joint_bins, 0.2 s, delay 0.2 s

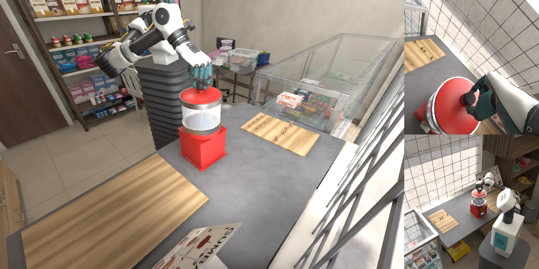R joints 22 72 113 63 -83 26, 463 -474 333, 2 -2 -100, 99 -10 2, 12, tips 9 27 124, 16 64 125, 7 45 63, -10 43 56, -22 42 51. Torso joints 432. Base. Camera 744 -1013 584, -37 70 -61, 89 45 -3

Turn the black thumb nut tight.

129 126 129 124 124 132 0 129 128 128 128 129 129 128 128 128 128 128 128 128 128 128 128 128 128 128
